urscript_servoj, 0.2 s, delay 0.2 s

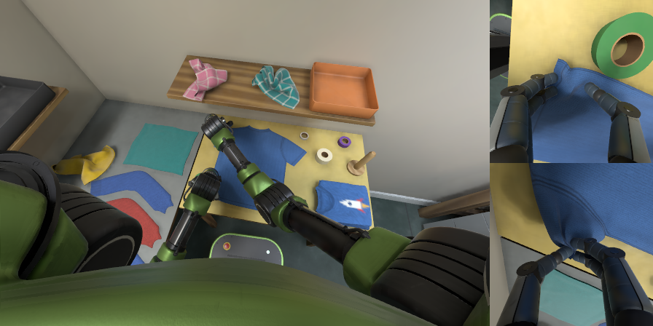R joints -43 32 64 -21 -48 -151, 604 221 53, 18 10 -98, -91 -37 -21, 0, tips 0 -7 142, 12 7 144, -12 7 144. L joints -18 -27 129 -21 -69 -147, 345 175 18, -1 0 -100, 97 24 -1, 40, tips 0 29 145, 12 -28 146, -12 -28 146. Torso joints 595. Base. Camera 95 10 801, 45 6 -89, 13 -99 0
servoj([-0.7549, 0.5537, 1.1239, -0.3724, -0.8338, -2.6364]) # right
rq_move(255) # right
set_thumb([0.000, -0.007, 0.142]) # right
set_index([0.012, 0.007, 0.144]) # right
set_middle([-0.012, 0.007, 0.144]) # right
servoj([-0.3152, -0.4695, 2.2573, -0.3729, -1.1985, -2.5570]) # left
rq_move(175) # left
set_thumb([0.000, 0.029, 0.145]) # left
set_index([0.012, -0.028, 0.146]) # left
set_middle([-0.012, -0.028, 0.146]) # left
set_torso([0.595])
set_base([0.000, 0.000, 0.0000])

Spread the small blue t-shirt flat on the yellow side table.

set_thumb([0.000, 0.008, 0.134]) # right
set_index([0.012, -0.004, 0.139]) # right
set_middle([-0.012, -0.004, 0.139]) # right
servoj([-0.3118, -0.4695, 2.2489, -0.3724, -1.1888, -2.5567]) # left
rq_move(200) # left
set_thumb([0.000, 0.023, 0.145]) # left
set_index([0.012, -0.023, 0.146]) # left
set_middle([-0.012, -0.022, 0.146]) # left
set_base([0.000, 0.000, 0.0001])
